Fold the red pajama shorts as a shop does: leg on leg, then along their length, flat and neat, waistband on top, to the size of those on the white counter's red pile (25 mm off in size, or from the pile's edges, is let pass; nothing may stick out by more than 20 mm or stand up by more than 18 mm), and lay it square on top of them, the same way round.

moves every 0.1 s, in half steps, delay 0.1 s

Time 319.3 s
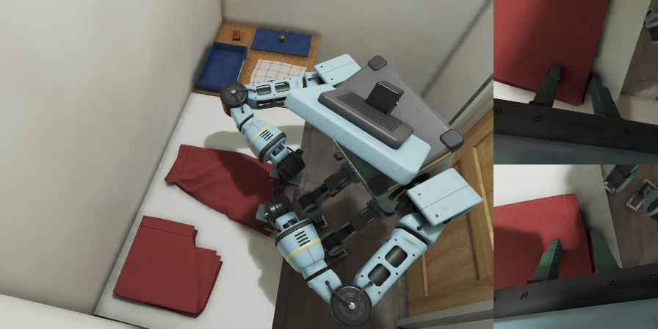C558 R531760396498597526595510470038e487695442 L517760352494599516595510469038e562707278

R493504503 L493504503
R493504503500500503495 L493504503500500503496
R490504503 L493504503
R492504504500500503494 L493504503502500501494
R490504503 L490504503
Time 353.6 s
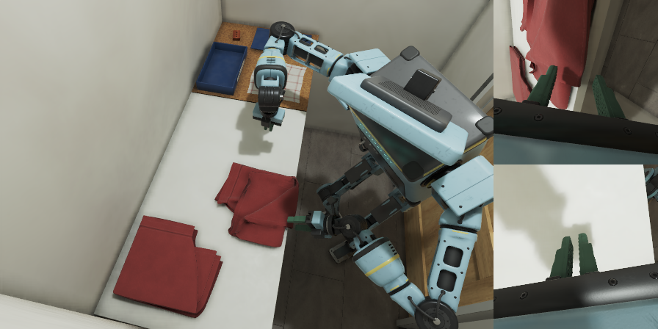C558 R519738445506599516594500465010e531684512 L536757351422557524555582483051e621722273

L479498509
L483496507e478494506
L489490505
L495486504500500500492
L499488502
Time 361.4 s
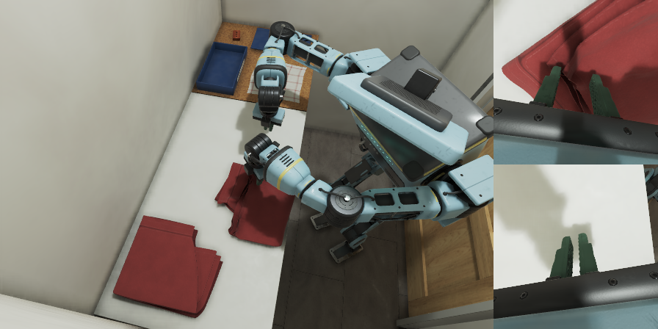C558 R519738445506599516594500465010e531683512 L505748393498600504549505413042e564691339

L500470497500498500500
L500478490500494500500
L501488481500490500495
L500490473501486498500
L499488467501484498492
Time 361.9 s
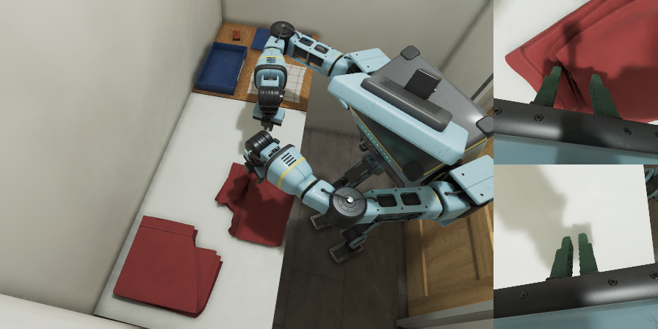C558 R519738445506599516594500465010e531683512 L505743390498600505556505417037e564689335

L500488463501482498500e503488468
L502488457501480498496e505488462
L502490452501478498500e507492460
L501492451501476498496
L499496447501476498500
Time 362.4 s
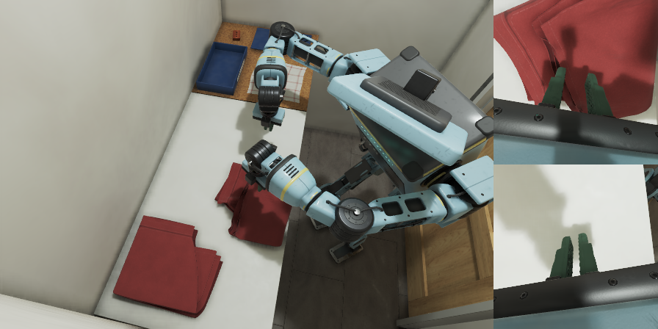C558 R519738445506599516594500465010e531684512 L506740378498600505571505430025e566686325

L500498443501476498496
L501500441502476497500
L501502441502476497497
L500504443501478496500
L500508443501478496496
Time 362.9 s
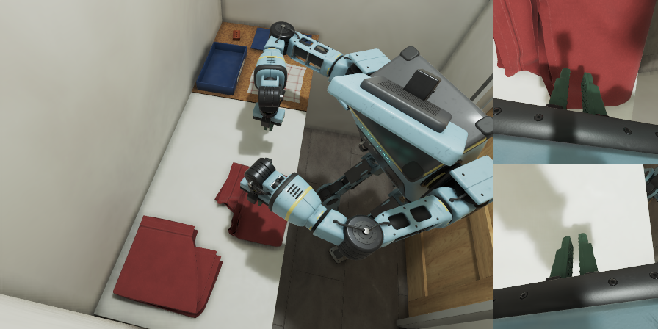C558 R519738445506599516594500465010e531684512 L506740363499600507584505446018e569687315

L500510443502480497500e515502466
L501512444502482497500e512500469
L500512448501482498500
L500512456501484498496
L498510462500486497500
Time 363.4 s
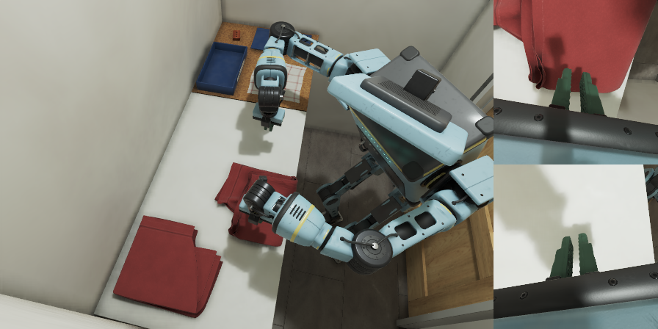C558 R519738445506599516594500465010e531684512 L506743348500600508593503463010e573688306

L499510467500490497500
L500506480501494498500
hold
hold
hold
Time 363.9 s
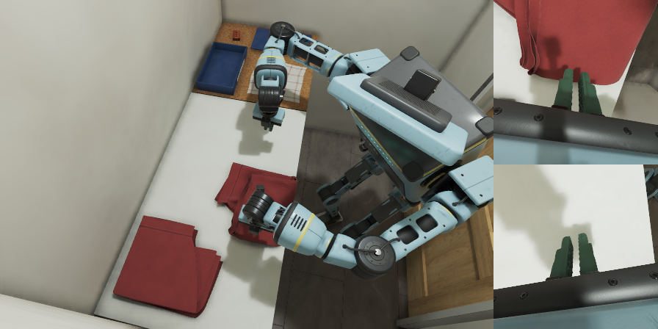C558 R519738445506599516594500465010e531684512 L506745342501600509595502469010e574690303

hold
R500500483 L500500503
R500502463 L502500504
R498502452 L502502504
R499502447500498500500 L501502506
R501502441 L503502507
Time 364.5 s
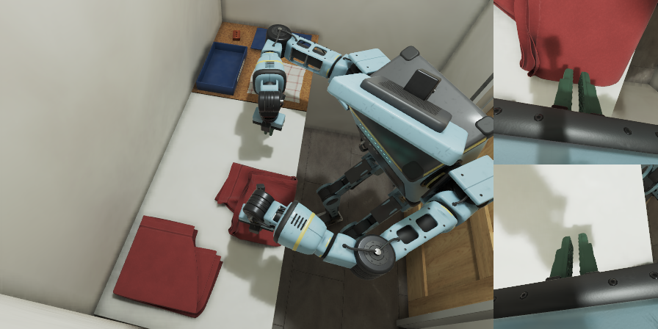C558 R519739437506598516594500465010e525683503 L506745343501600509595502469010e574690304

R500504438497498500500e471494442 L503502507498500499500
R500506436e473494441 L501504506
R500506436e475496440 L501504508
R498510434499498502500 L500502507499498502500
R499512437499498502503 L503508507
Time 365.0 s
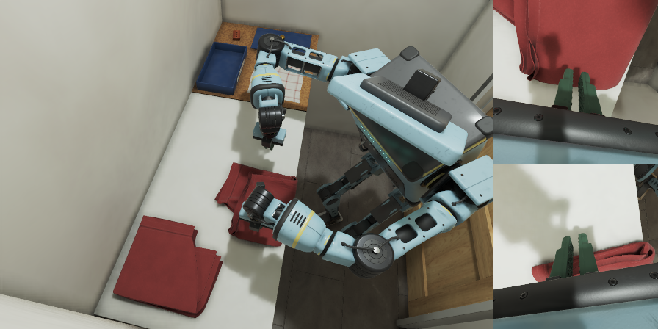C558 R519740419505599515594500467010e517683486 L506746345502600508595501469010e574691304

R500510438497498500500 L501504506
R501514444498498499496 L503508507498500499503
R500516448 L503510507
R500516453497498500500 L502510504500500500496
R498516459 L502510504500498500500
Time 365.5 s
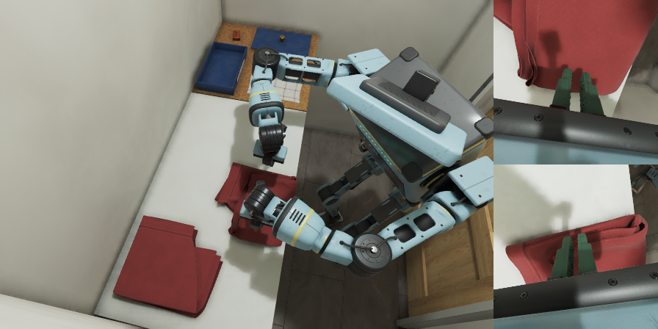C558 R519744403505599515595500469008e514685471 L507748347502600507595501469013e573692305

R499518464499498502500 L502510504
R500518473499498502500 L501512506e499498504
R501518478 L500512503
R499520482 L500514503
R499524487 L500520503
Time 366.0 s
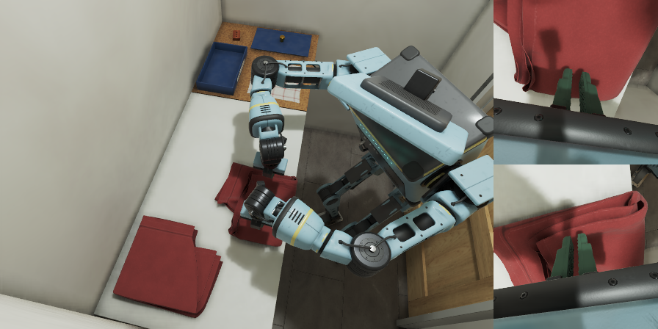C558 R519749395504599514595500470008e513687464 L507751348502600507595501470008e573692306

R499524487 L500520503
R498526489 L500520503
R499526492 L500520503
R501524496 L500520500
R500520497 L500518500
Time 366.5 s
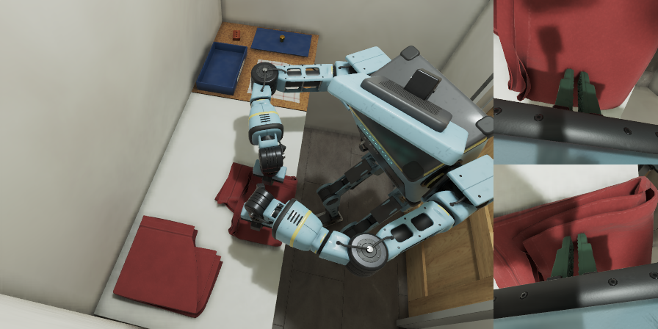C558 R518756392504599514595500470008e513691461 L507756349502600507595501470008e573696306

R500516497500500500506 L500516500498500499507
R497510500 L496510502
R493504503498500499514 L493504503501500498516
R490504503 L490502503501500498500
R490504503500500500508 L488502503500500500525
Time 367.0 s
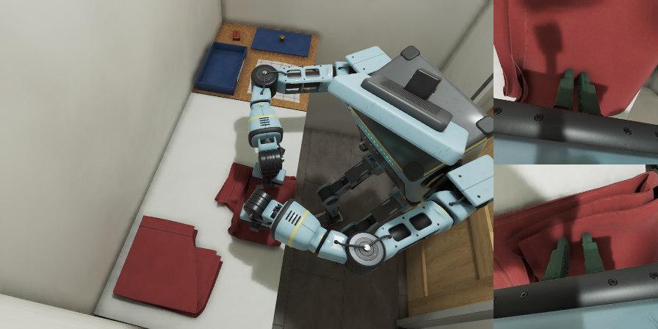C558 R518758392504599513595500470022e513692461 L507759349502600507595500470008e572697308

R489504505 L489502505498500499500
R489504505500500500509 L490502503498500499509
R489504505 L490502503
R490504503501500498508 L490502503500500500508
R489504505 L488502503
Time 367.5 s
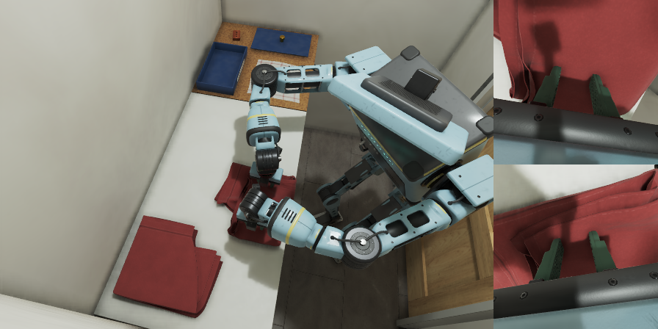C558 R515758393504599513595500470044e513692462 L504759350503600506595499470048e570697312

R489504505500500500509 L489502502500500500509
R489504505 L490502503
R489504505500500500508 L490502503500500500509
R489504505 L489502505
R489504505502502501508 L490504503500500500509
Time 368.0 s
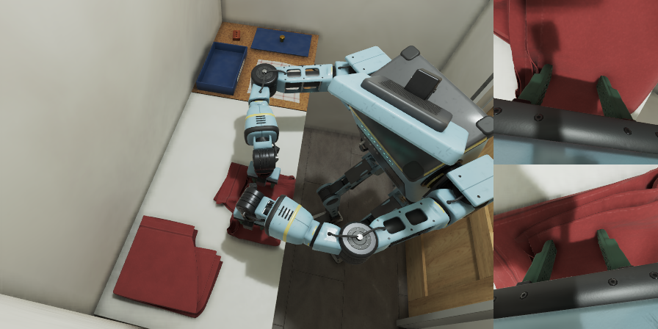C558 R513758393505599513596499471061e513692462 L501759351503600506595498470067e569697316

R488504506 L489502502
R489504505500500500509 L489502502500500500509
R489504505 L490502503
R489504505500500500508 L490502503500500500509
R489504505 L488502503
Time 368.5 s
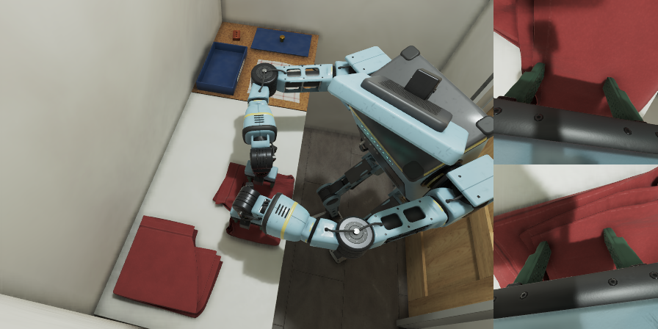C558 R511758394504599513596500471082e513692463 L499759351504600506595498470090e568697320

R489504505501500498509 L489502505500500500509
R489504505 L490502503
R489504505500500500508 L490502503500500500509
R489504505 L490502503
R492504504 L490502503
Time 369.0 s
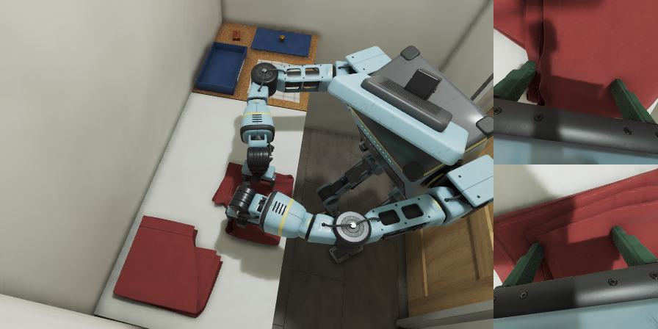C558 R508758395504599513596500471100e513692464 L496759352504600506595498470110e566697324

R495504504 L492502501
hold
hold
hold
L499502502500500503500
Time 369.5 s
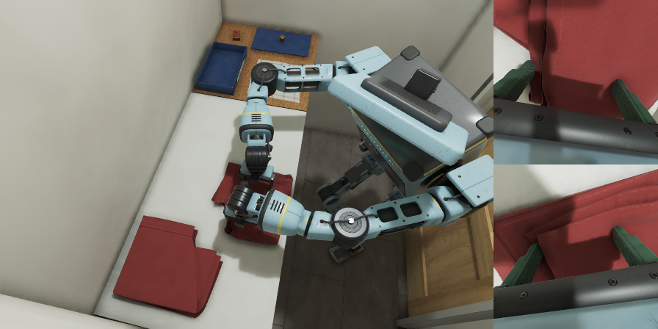C558 R508758395505599513596499471100e513692464 L495759352504600506595498470110e566697326

R497502500502502504500 L497500500501500506500
R497500500504502508500 L498498499503500510500
R499498502505500511500 L498496499505500511500
R499500502503500510500 L500496500505500511500
R503502500503500507500 L504500498
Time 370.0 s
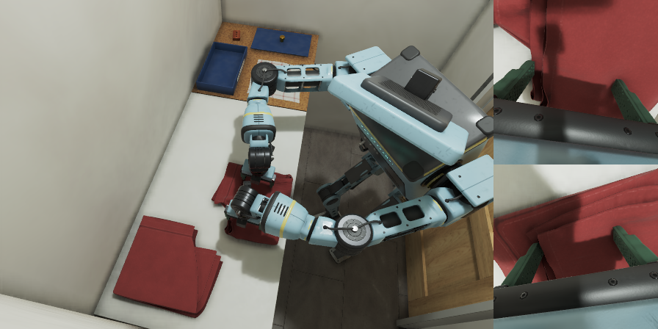C558 R508758395499599515595505470100e513691463 L495758353497600508595505470110e568697319

R506502499 L508502496500498503500
R508502499500498503500 L514502495e506494477
R512504497 L516502495502498501500
R515504496502498501500e500494490 L519502494
R518504496 L522504494500498500500
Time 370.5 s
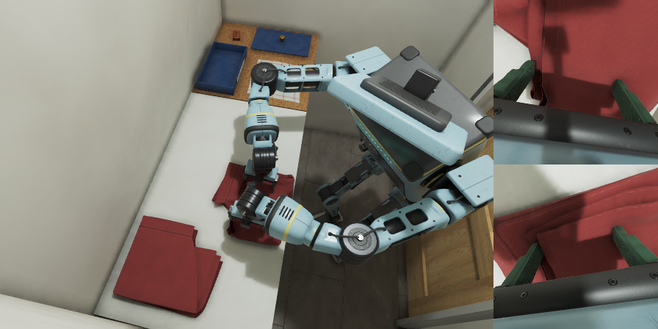C558 R510757394497599515596507472099e513690462 L499758352495599509596507472110e570696312

R518504496500498500500 L523504492
R519504494500496500500 L523504492500496500500
R521504495 L524502490
R521502495502498501500 L524502490500498500500
R519502494502496501500 L523504492500498500500
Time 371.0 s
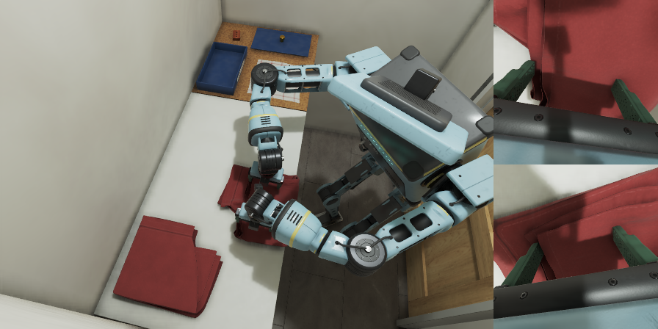C558 R515757393497599515596506474100e513690460 L505758350495600508596507474110e574696305

R519504494 L523504492500496500500
R518504496500498500500 L523502492
R518504496500498500500 L522502494500498500500
R518504496 L519504494500498500500
R515502496502498501500 L517504493
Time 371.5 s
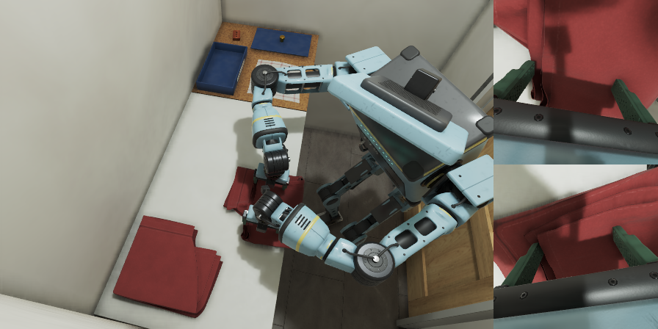C558 R520758391497599515597506476100e513690459 L511758348495600508597507476110e577696300

R512502497 L515502493500498500500
R510504497500498503500 L512502494
R506504499
L503504500
hold
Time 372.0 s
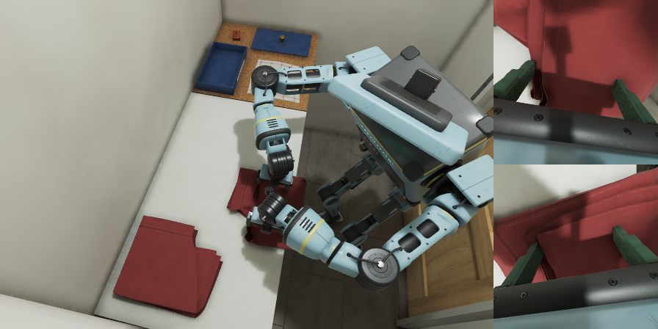C558 R522757391496599515597507477100e513690458 L513758347495600508597507477110e578696298

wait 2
R502494501503500502500 L501492498502500501500
R503482502505500504500 L502482497505500504496
R503474502505500506500 L505474496505500506500
R504470501505500506500 L508468496505500506496e512482479
R506470502508500506500 L510466497505500506500
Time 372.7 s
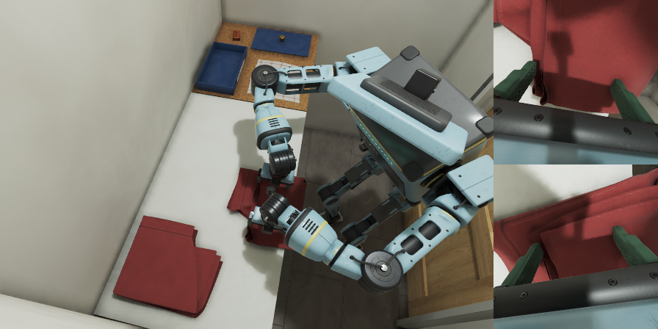C558 R523753391494598518597510477100e513687456 L514754347492599511597510477103e581694294

R507472500508500506500 L510470497507500507497
R511478498507502507500 L511478495509502509500
R514486498507502510500 L516488492509502509500
R521494498508500513500 L523496492507502510500
R528498496507500515497 L530498492508500513500
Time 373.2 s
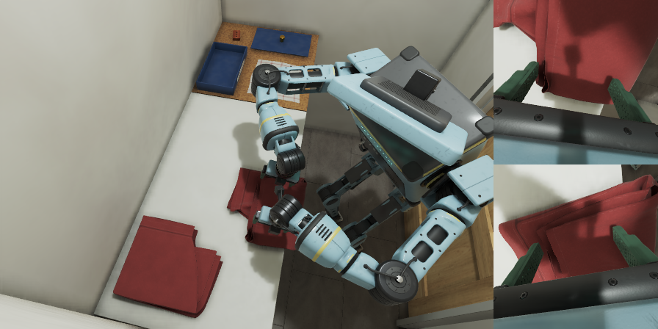C558 R526748391486596525595520477100e514683450 L518747345484597518595520478100e588693286

R539500491507502515500e510482453 L534500490507500515500
R547500490508502516500e513472445 L541500488507502517497
R554500490508502516500e517470439 L545502488508502516500
R557500490508502516500e524464429 L548502488508502516500
R554500490508500516500e528466431 L545500488507502517500
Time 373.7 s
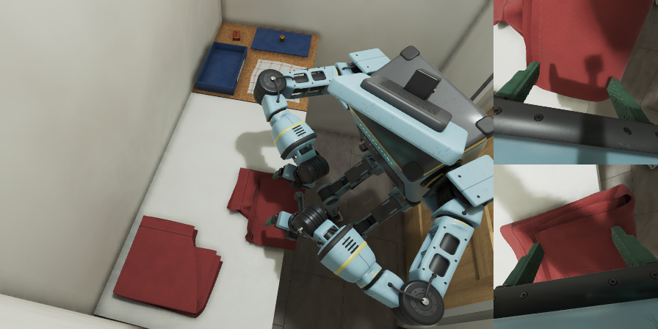C558 R538747388472591531591535478097e518676434 L528747342470592525591535479097e603696274

R547500492508500516500e530478435 L541502491507500515500
R528500496e514502463 L522498494506500509500
R508502499e499524494
Re491536506
R504500498502500504500 L504500501500500503500e509504494
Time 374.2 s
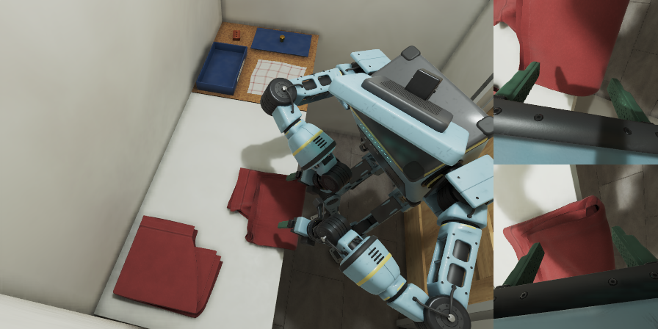C558 R546747387464587535587544480097e521678426 L535747341462588529587545480097e611698270

R518498496505500511500 L518500496503500510500e528500488
R525498493505502516500e527476453 L519496494505502516500
R520508497506502519500e528488451 L520510497507502517500
R511508498504500518500 L511510498506500519500
R508514499504500518500 L508514499504498518500
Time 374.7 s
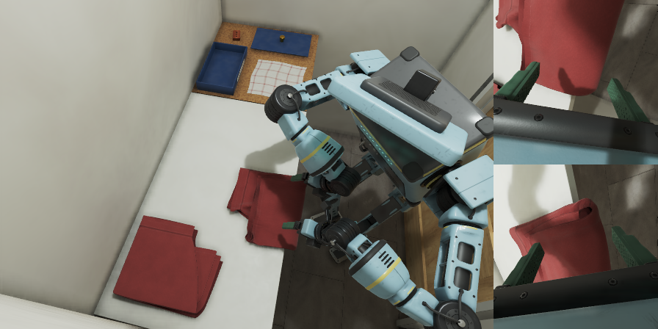C558 R550748386454580539581556481097e527676416 L539748340452581533581556481097e621701266

R508518499505500516500 L507518497503500517500
R508520499504500515500 L507520497504500515500
R506520499502500514500 L506520499504500515500
R503520500502500514500 L503518500505500514500
R503518500503500512500 L501518498503500512500
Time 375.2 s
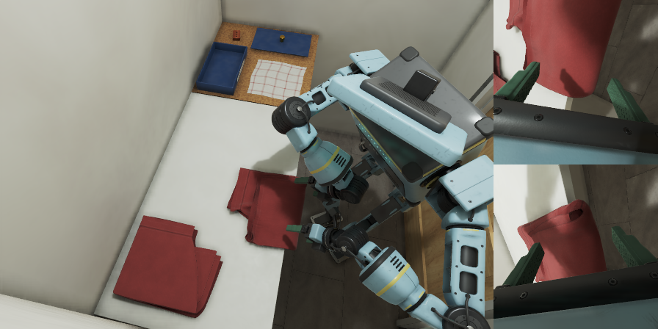C558 R552753386443571542571568483097e533679407 L541753340440572535571568483097e628706265

R501516498503500510500e512524484 L501516498502500511500
R501510498503500507500e506522492 L502510501
R500504500500500503500e502512497 L500504500500500503500
R500502500 L500502500
hold
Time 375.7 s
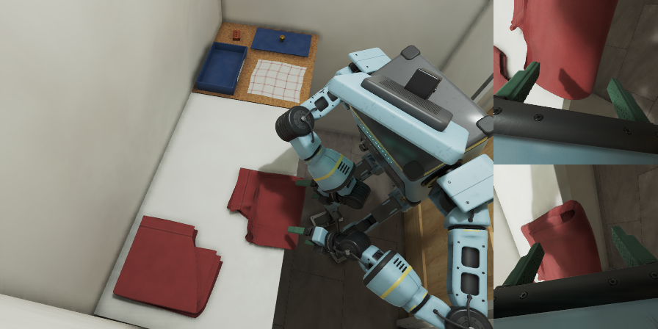C558 R552756386438566543567573484097e534683405 L541756339435567536567573484097e631708265

hold
hold
R496510502501500506505e502514497 L494510501501500506505
R490520503503500512500e506528492 L490520503503500512511
R488522503504500515500e506534492 L488526503505500514500
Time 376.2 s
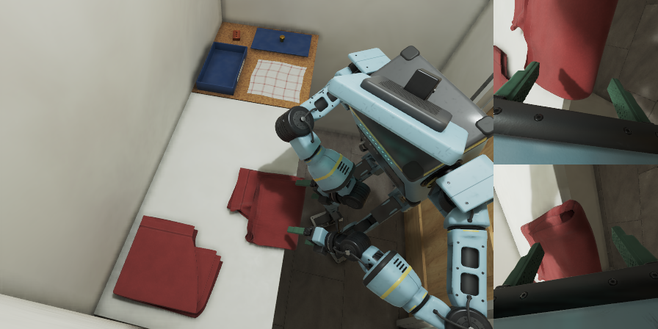C558 R552757386437565543565574484099e534684405 L541757339434566536565574484102e631709266

R483520503502498514500e502528497 L482524504503500512500
R476520505502498511500e499520502 L474522506502500511500
R470518508501500508500e498508503 L468518507503500510500
R466514510e498492503 L465514507
R465508507502500501500e490482510 L464508509
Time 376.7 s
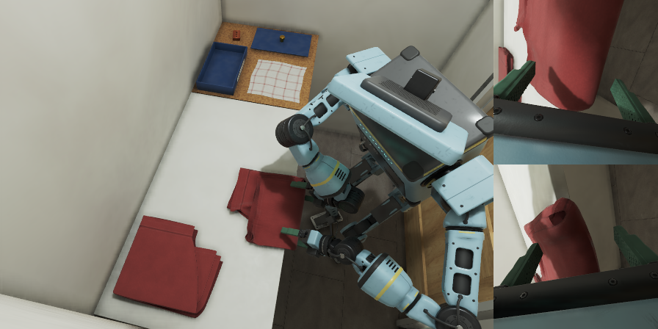C558 R545763387430555544556582487102e535690405 L534764341427557539556582487108e629718269

R468500507 L469500509
R474496506500500500491 L475496507499498502491
R485492504e496482505 L486492502
R496488502500500500478e501476498 L497488500500500500481
R506484499e501480498 L503484500
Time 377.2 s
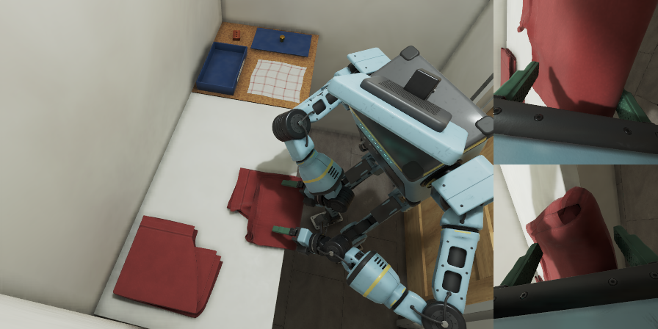C558 R539762389430555545556582487102e533685406 L527763343426556538556582487092e624718270

R507482497500500500468e504488498 L506484499500500500484
R504484498 L507480497
R506490499500500500474 L508484499500500500486
R507488500 L508484499
R506484499500500500488 L504482498500500500488
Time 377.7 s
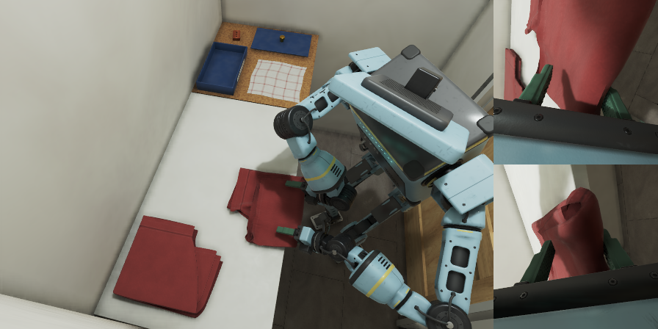C558 R540758388430555545556582487058e533682406 L529758342426556538556582487058e626715269

R503486500 L504486498
R501488498500500500489 L500486500500500500489
R501492498 L502492501
R503496500500500500490 L503496500500500500490
R504500501 L504500498
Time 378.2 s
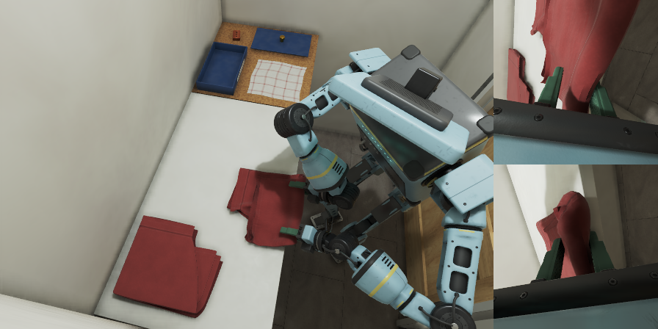C558 R541755388430555545556582487028e533681406 L530755342427556538556582487029e626713268

R506504499500500500490 L506504499500500500490
R506508499 L506508499
R504510498500500500494 L504508498500500500493
R504508498 L504508498
R504506501e496518502 L504506498
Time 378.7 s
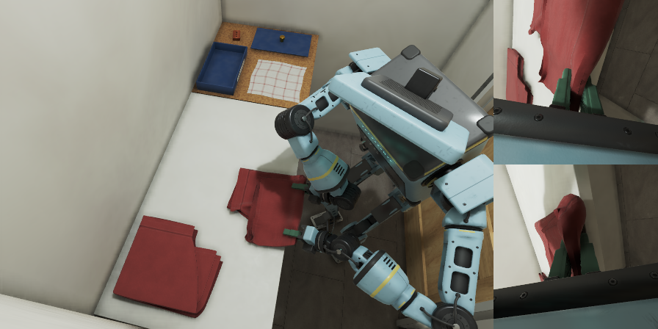C558 R542757388430555544556582487013e534682405 L531756342427556538556582487013e627714268

Re495516504
hold
L500498500500500500506
R500500500500500500494 L500502500500500500490
hold
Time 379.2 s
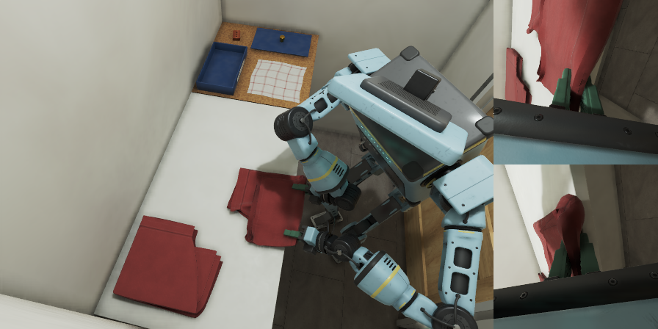C558 R543757388429555544556582487013e534684406 L532757341427557538556582487013e628715268

L500500500500500500494
hold
R500500500500500500494 L500500500500500500494
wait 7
L500498500
R500494500500500497500 L500492500500500497500
R500486500497500493500e499472504 L499486502499500494500
R497480500497500490500e495464511 L496480502499500492500
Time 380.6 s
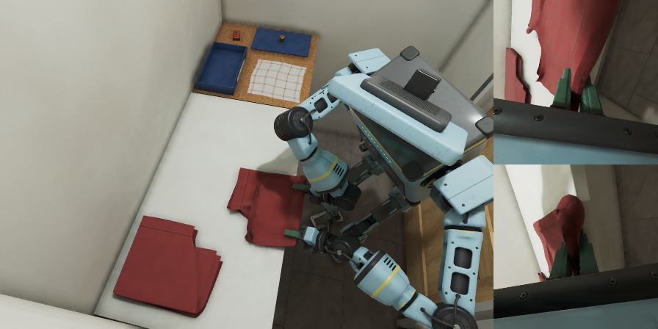C558 R543756388430556544557581487011e533682406 L532756341428558538557581487012e627713268

R497476500498500489500e495460514 L496476502497502490500e487486498
R493474503498502489500e495452516 L496474502497502488500e475464497
R492470501497502488500e500440517 L494470501497500488500
R490466503496500485500e497440525 L492468501496500485500
R490464503496500485500e496444529 L489468505496500485500
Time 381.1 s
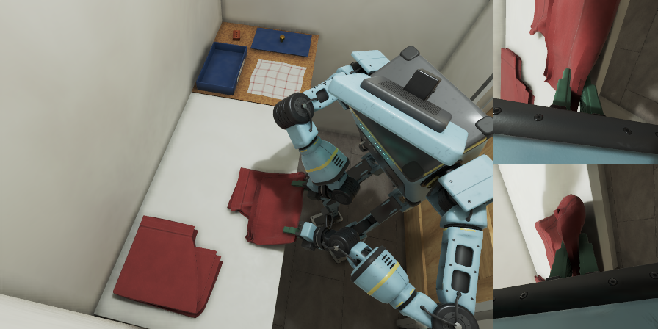C558 R541749388437565543565574485011e532668411 L530749342434566537565574485012e620704268

R486464505497500483500e490454537 L485466504495500484500
R482462504496500482500e482464549 L485462504496500482500
R479460505496500482500 L479460505496500482500
R477462508496500482500 L475462507496500482500
R473462507496500482500 L474460506496500482500
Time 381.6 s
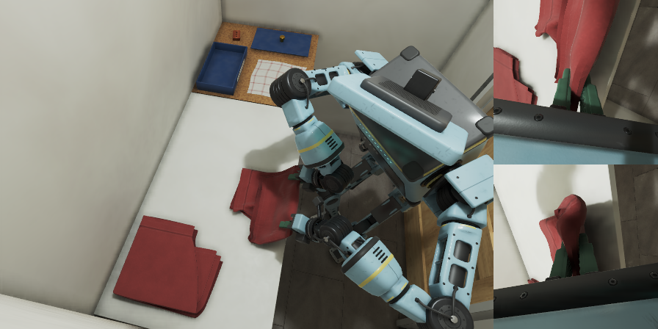C558 R537739389449576540577562482011e528658425 L526739343446577534577562482012e609695271

R471462506496500482500 L473460507496500482500
R471464506496500485500 L471464509495500484500
R470464508496500485500 L470464508496500485500
R471466509498500486500 L473466507498500486500
R473470507498500489500 L473470507497500488500
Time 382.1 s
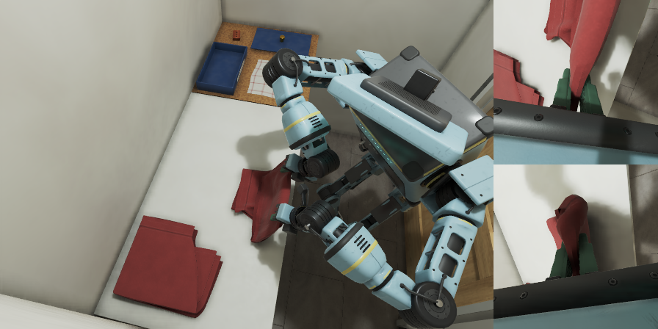C558 R528729392462585537586548480010e523655439 L518729345459586531586548480012e597687278

R476474505497500490500 L475474507497500490500
R481480506499500492500 L481480506499500492500
R489488502 L490488503
R497496500
R500498500500500500500
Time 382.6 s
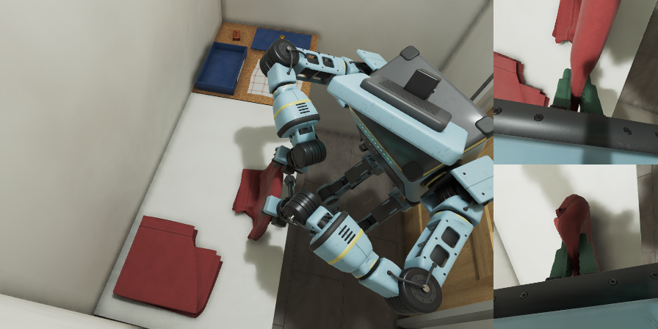C558 R524723393468588536589541480010e522654444 L513723347466589529589541479012e591684283

hold
R500500500
hold
hold
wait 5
R495490504500500497500 L492488501500500497500
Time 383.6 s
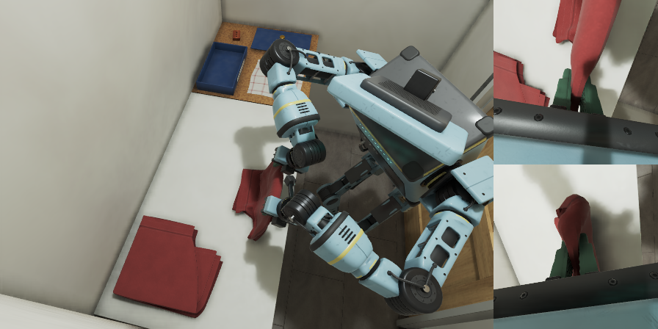C558 R524723393468588536589541480010e522654444 L513723347466589529589541480012e591684283

R488480506498498496500 L486478502499498494500e483480517
R484472508499496494500e502486521 L484472505497496493500e480474520
R483470510499496494500 L483472507499496492500e481474523
R481468509499496494500 L481468506499496492500e478476526
R479468509500496493500 L480470508497494490500
